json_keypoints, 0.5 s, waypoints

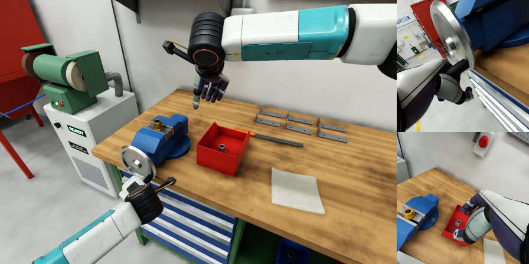R 597 -203 1189, 18 18 -97, 71 -71 0, 45, tips 15 17 122, 21 78 123, 4 78 123, -12 78 120, -27 80 107. L 572 10 880, 31 -17 -94, -85 -49 -20, 0, tips 23 -35 118, 18 -30 77, 6 -34 88, -9 -30 81, -19 -30 72. Camera 114 -29 1446, 77 -26 -59, -32 -95 0
{"right": {"points": [575.4, -224.8, 1304.6, 574.3, -180.1, 1188.5, 620.3, -226.5, 1188.7], "thumb": [14.9, 17.4, 121.8], "index": [20.8, 77.8, 123.2], "middle": [3.7, 77.7, 122.6], "ring": [-12.5, 78.1, 119.8], "little": [-27.4, 79.9, 106.8]}, "left": {"points": [534.4, 29.8, 992.5, 563.2, 5.0, 878.2, 580.2, 14.8, 882.1], "thumb": [23.3, -34.9, 117.9], "index": [18.0, -30.5, 76.8], "middle": [6.0, -34.0, 87.6], "ring": [-9.3, -29.8, 81.4], "little": [-18.9, -30.0, 72.2]}}

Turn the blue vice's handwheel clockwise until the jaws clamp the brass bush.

{"right": {"points": [576.9, -224.1, 1304.1, 575.6, -179.6, 1188.0, 621.7, -225.9, 1188.1], "thumb": [15.0, 17.6, 121.6], "index": [21.3, 78.3, 123.2], "middle": [3.7, 77.4, 122.7], "ring": [-12.4, 78.1, 119.8], "little": [-27.7, 79.0, 106.9]}, "left": {"points": [536.9, 35.7, 984.4, 554.5, 3.6, 868.0, 591.6, 25.1, 875.9], "thumb": [21.4, -15.0, 120.2], "index": [20.7, -48.7, 101.5], "middle": [4.6, -56.9, 110.7], "ring": [-11.2, -50.8, 104.6], "little": [-24.0, -45.4, 91.9]}}
